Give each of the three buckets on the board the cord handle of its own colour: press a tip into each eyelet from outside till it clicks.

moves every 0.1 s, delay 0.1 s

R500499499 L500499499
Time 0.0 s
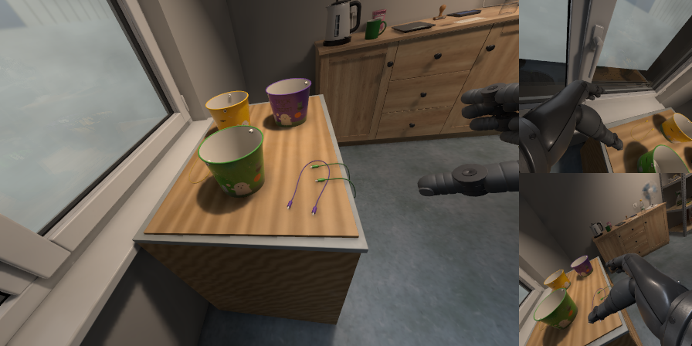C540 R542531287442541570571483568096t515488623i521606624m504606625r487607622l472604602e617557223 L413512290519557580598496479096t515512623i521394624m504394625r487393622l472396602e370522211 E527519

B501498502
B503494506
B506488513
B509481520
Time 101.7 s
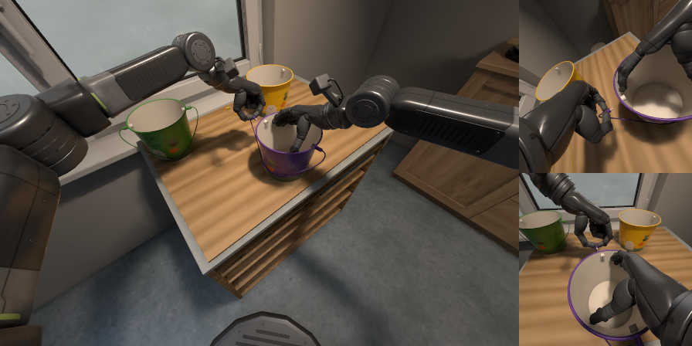C551 R515586345443582488479500598096t513487621i521622613m505620615r488623611l472616593e605544273 L497584370512598486425500434000t518463606i519447608m507455562r490456556l478458551e422543304 E509534

Lt501483491i505520481r500500499
Lt501488494i504516485m500500499r500500498l500500499
Lt500492497i503513488
L500499497500499500500r500500499
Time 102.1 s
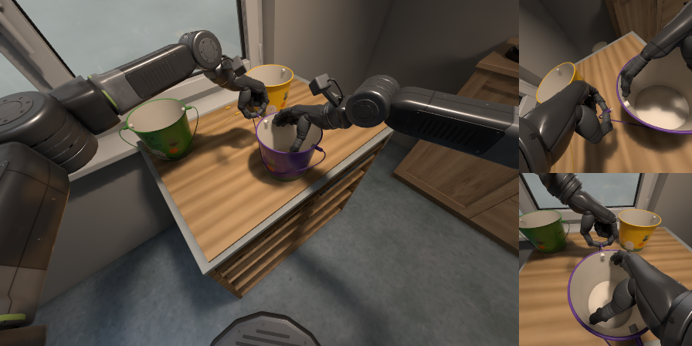C551 R515586345444582488479500598096t513487621i521622613m505620615r488622611l472616593e605544273 L498584371512598486426500433000t518464606i519447608m507455562r490456555l478458550e422542304 E509534

L500499492501496500500i503513489m500500501r500500501
L502499488501493500500
L504499487501494501500
L506499490500496501500
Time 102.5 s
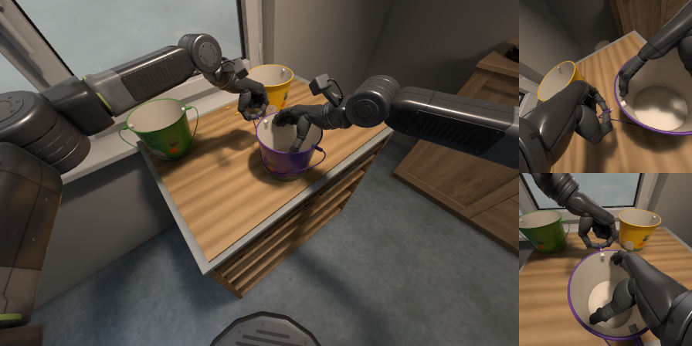C551 R515586345444582488479500598096t513487621i521622613m505620615r488622611l472616593e605544273 L499585368513598488430500428000t518464607i519447608m507455562r490456555l478458550e419541302 E509534

L505499492
L504499495
L503498497
L502497498
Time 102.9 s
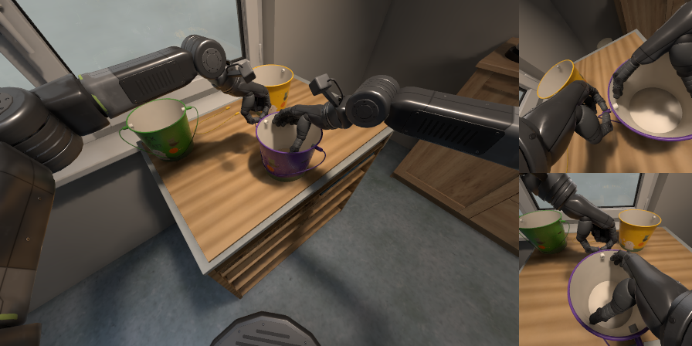C551 R515586345444582488479500598096t513487621i521622613m505620615r488622611l472616593e605544273 L500585365512599488432499427000t518464607i519447608m507455562r490456556l478458550e419540302 E509534

L501496498
hold
L502499496t500490496i503514488l501500501
L504500495t501487494i504515486
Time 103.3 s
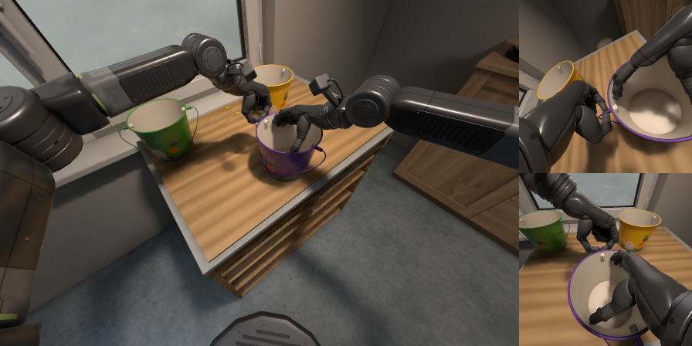C551 R515586345444582488479500598096t513487621i521622613m505620615r488622611l472616593e605544273 L501584365512599488432499427000t518464607i519447608m507455562r490456556l478458550e419540302 E509534

L505500494t501485493i504517484
L506500493t502483491i505519482
L508499491t503481489i506521480
L508499491t503478488i506522478
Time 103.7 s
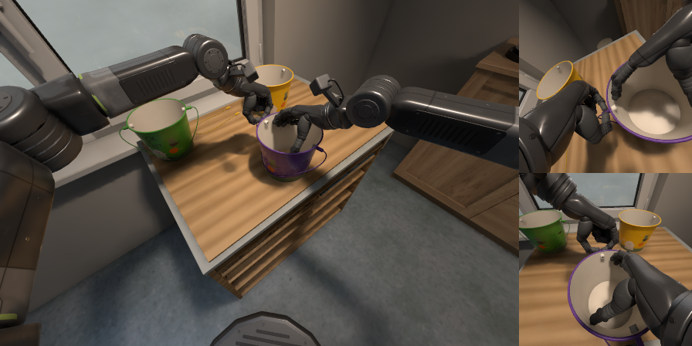C551 R515586345444582488479500598096t512486620i521621613m505619616r488622611l472616593e606544273 L502584364512599488432499427000t517464606i519447608m507455562r490456556l478458551e419540302 E509534

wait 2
Lt504479488
hold
L503499497
L502499499
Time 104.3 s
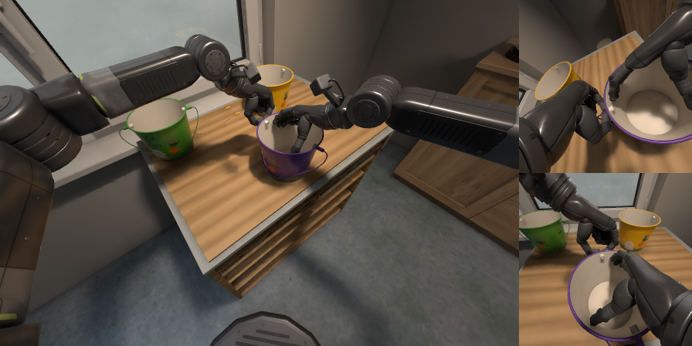C551 R515586345444582488479500598096t511486620i521621614m505619616r488622612l472616594e606544273 L503584363512599488432499427000t517463606i519447608m507455562r490456556l478458551e419540302 E509534

L500499500
L499499502
L498499502
Lt503481490i505521480
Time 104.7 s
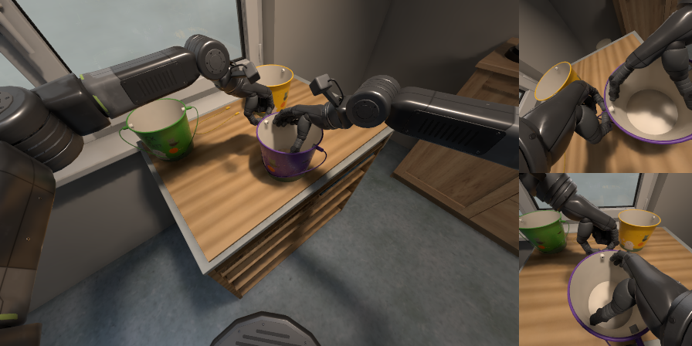C551 R515586345444582488479500598096t512486620i521621613m505620616r488622611l472616593e605544273 L502584364512599488432499427000t517463606i519447608m507455562r490456556l478458551e419540302 E509534

Lt502486494i504518484m500500499r500500499l500500499
Lt501490496i503514487r500499498
Lt501492498i503513489r500500499
Rt503491496i500495504m499498503r499492506l500495504 Lt501495498i502509492
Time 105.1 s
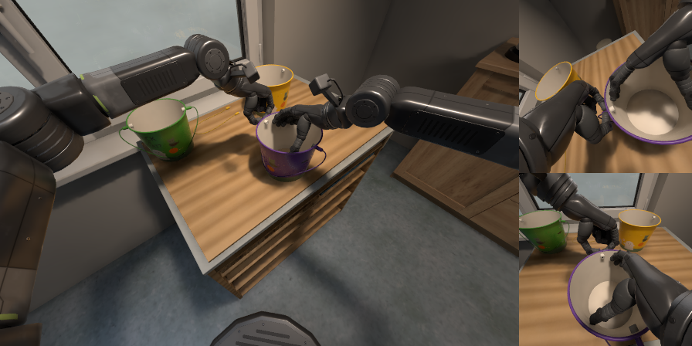C551 R515586345444582488479500598096t512486620i521621613m505620616r488622611l472616593e605544273 L502584364512599488432499427000t517464606i519447608m507455562r490456555l478458550e419540302 E509534

Rt503505501i500489506m499494503 Lt500498499i500503498
Rt503522505i500481508m499490504 Lt500500499i500499500r500500501
R499500498t502535505i500479507m500488503r500497502 Lt500501500i500499500
Rt502531503i500483505m500490503r500498502l500498502 Lt500501500i500498500
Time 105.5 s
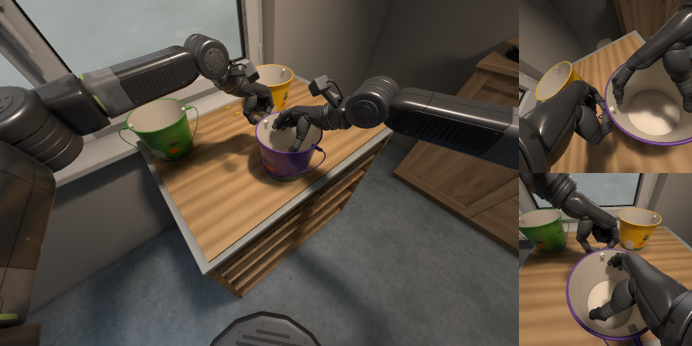C551 R515587345444582488479500598086t516506625i521603622m504610620r487614617l472611597e605544273 L502584364512599488432499427000t517465606i519446608m507455561r490456555l478458550e419540302 E509534

Rt499471492i501513497m500505501l500497502 Lt500502500i500498500
Rt498466495i501513498m500505502r500495503l500495503 Lt500506501i500491500m500501503r500501502l500501501
Rt499475496i500506500m500502502r500494503l500496503 Lt500508500i499491500m500502507r500502503l501502505
Rt500493498i500499502m500496503 Lt500504500m500501508r500502507
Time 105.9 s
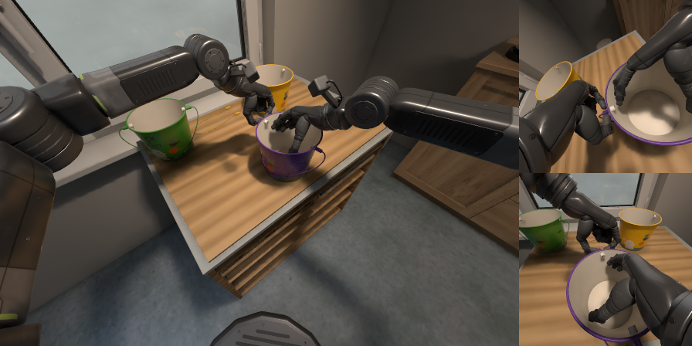C551 R515587345444582488479500598096t515485621i521610622m504611623r487609620l472607600e605544273 L502584364512599488432499427009t517471607i519438608m507456565r490458557l478459551e419540302 E509534

Rt500502501i500497502m500496502 Lt500499500m500501507r500501504l501502506
Rt500514504i500494502m500496501 Lt500498500m499500506l500501504
Rt500500501i500498501m500499501 Lr500500502l500500503
Rt500504501i500497501m500498501 Ll500500502
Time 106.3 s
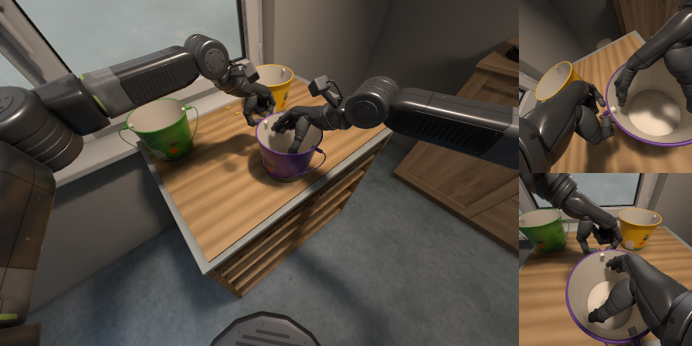C551 R515587345444582488479500598096t515492624i521605624m504606625r487607621l472606601e605544273 L502584364512599488432499427010t517471606i518435608m506457573r490459562l478461557e419540302 E509534

Rt500517502i500489503m500494501
Rt500499500i500501500m500501500 Lr500500502l500500501
hold
hold
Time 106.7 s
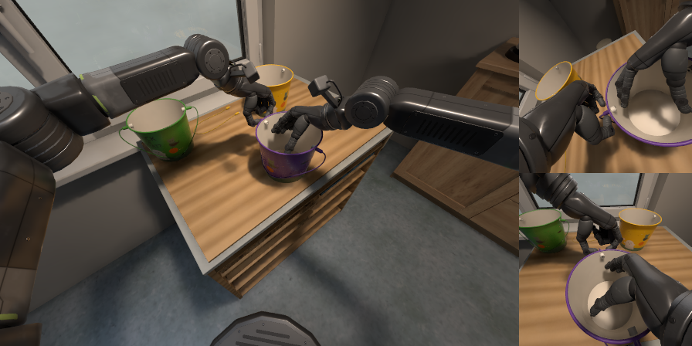C551 R515587345444582488479500598096t515492624i521604625m504606625r487607621l472606601e605544273 L502584364512599488432499427010t517471606i518435608m506457574r490459565l478461559e419540302 E509534

Lr500501501l501500501
L500498499
R500494499 L500496499
R500488499 L499492499
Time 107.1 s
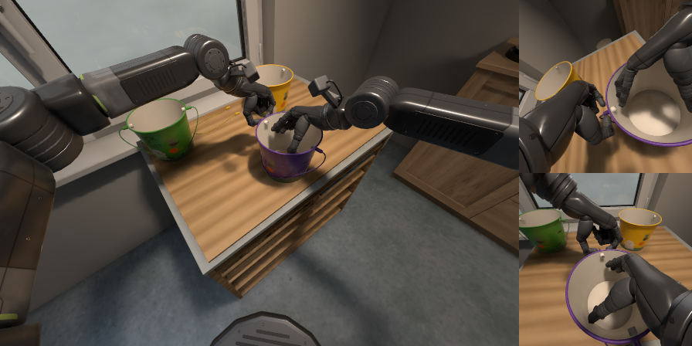C551 R515587345444582488479500598096t515488623i521605625m504607625r487607621l472606601e605544273 L502584364512599488432499427010t517471606i518435608m506457574r490460566l479461560e419540302 E509534

R500478499 L498486501
R500472499 L495479503
R500467499 L494473505
R500466498 L493469505
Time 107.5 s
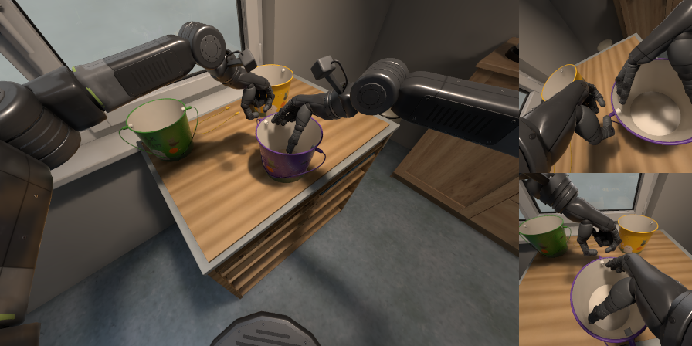C551 R515577345444582488479500598096t515487623i521605625m504607625r487607621l472606601e605540272 L500577366512599488432499427010t517471606i518435608m506457574r490460566l479461560e419537302 E509534

R500473498e497488500 L496472504
R500481499e497490500 L498478502
R500491499 L499488500
R500496499
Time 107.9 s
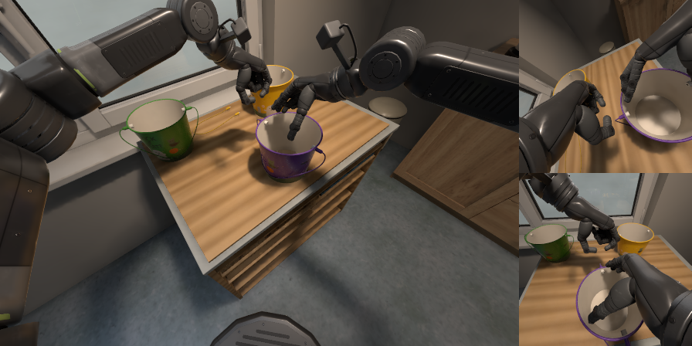C551 R515569345444582488479500598096t515487623i521605625m504607625r487607621l472606601e604536272 L499569367512599488432499427010t517471606i518435608m506457574r490460566l479461560e421534302 E509534

hold
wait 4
R499499499
hold
hold
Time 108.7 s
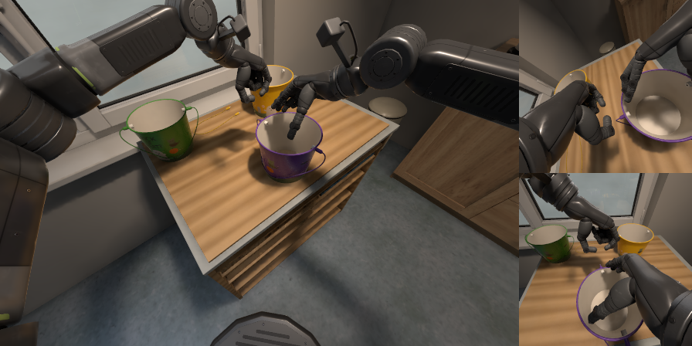C551 R515569345444582488479500598096t515487623i521605625m504607625r487607621l472606601e604536272 L499568367512599488432499427010t517471606i518435608m506457574r490460566l479461560e421534302 E509534

hold
B501499501
B503494505
B507487512
L502499499 B512478519
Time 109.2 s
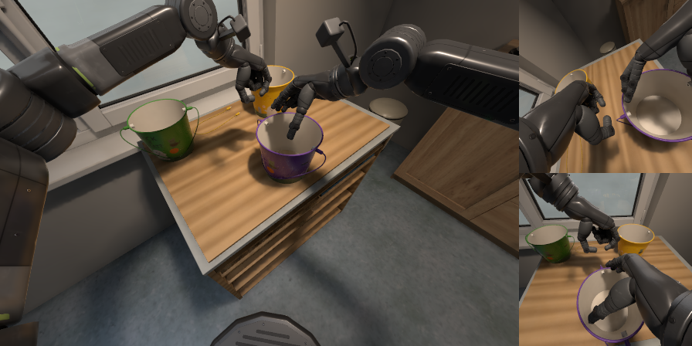C551 R515569345444582488479500598096t515487623i521605625m504607625r487607621l472606601e605536273 L499568367512599488432500427010t517471606i518435608m506457574r490460566l479461560e422534302 E509534

B516471526
B520464532
B524458537
B528452543
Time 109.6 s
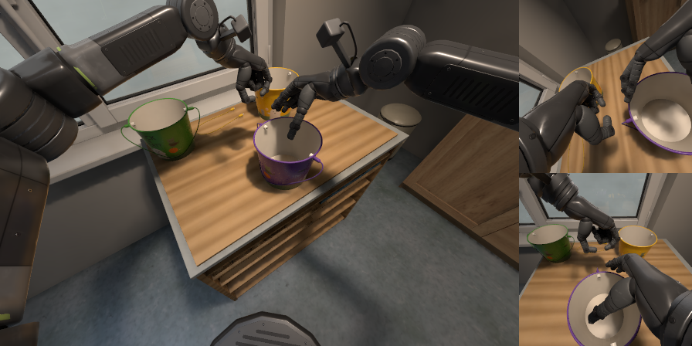C551 R515569345444582488479500598096t515487623i521605625m504607625r487607621l472606601e605537273 L499568367512599488432499427010t517471606i518435608m506457574r490460566l479461560e422534302 E509534

B530448547
B532444550
B535440553
B537438557
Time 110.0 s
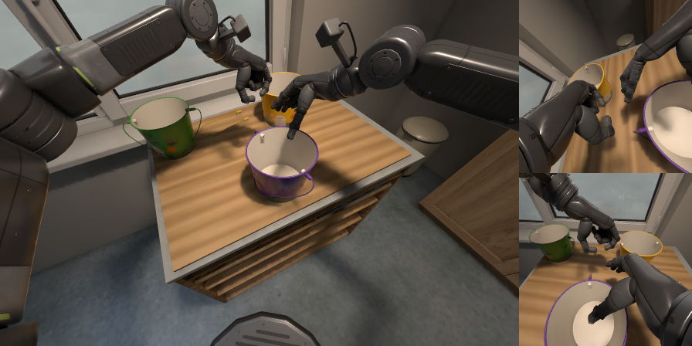C551 R515569345444582488479500598096t515487623i521605625m504607625r487607621l472606601e604536273 L499568367512599488432499427010t517471606i518435608m506457574r490460566l479461560e421534302 E509534

B538436558
B537437557
B538436558
B537437557
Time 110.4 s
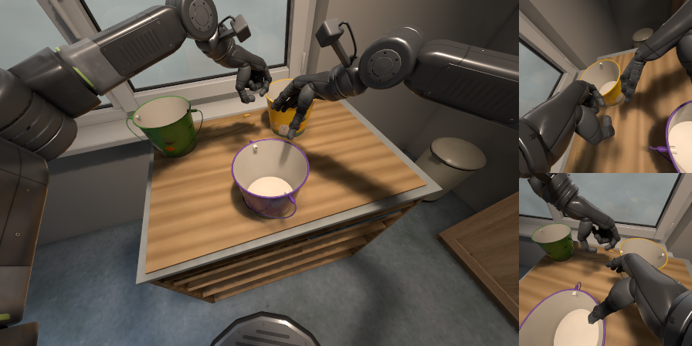C551 R515569345444582488479500598096t515487623i521605625m504607625r487607621l472606601e604536273 L499568367512599488432499427010t517471606i518435608m506457574r490460566l479461560e421534302 E509534

B535440555
B533443551
B531447547
B528452543
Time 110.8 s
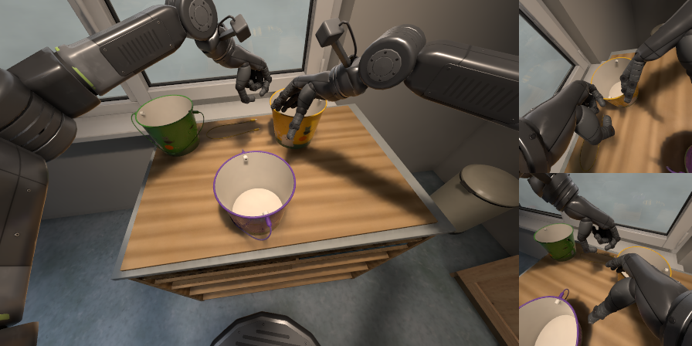C551 R514569345444582488479500598096t515487623i521605625m504607625r487607621l472606601e604536272 L499568367512599488432499427010t517471606i518435608m506457574r490460566l479461560e420534302 E509534

B525458539
B520464533
B516470526
B512477520
